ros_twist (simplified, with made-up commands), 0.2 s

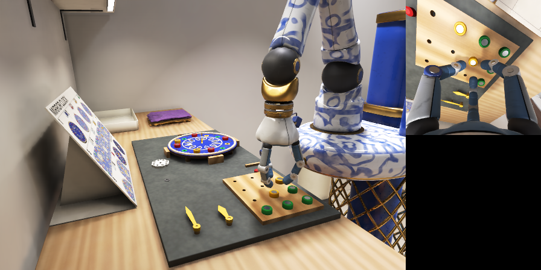R 408 176 893, 0 0 -100, 6 100 0, 33, tips 0 -24 146, 21 12 146, -21 12 146. Base. Camera 741 656 1176, -30 -91 -29, -94 33 -4

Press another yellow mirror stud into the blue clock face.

twist: {linear: {x: -0.004, y: 0.005, z: -0.035}, angular: {x: 0.00, y: 0.00, z: 0.00}}
gripper: {position: 0.033}
thumb: {thumb_x: 0.000, thumb_y: 0.000, thumb_z: 0.000}
index: {index_x: 0.000, index_y: 0.000, index_z: 0.000}
middle: {middle_x: 0.000, middle_y: 0.000, middle_z: 0.000}
cmd_vel: {linear: {x: 0.000, y: 0.000}, angular: {z: 0.00}}
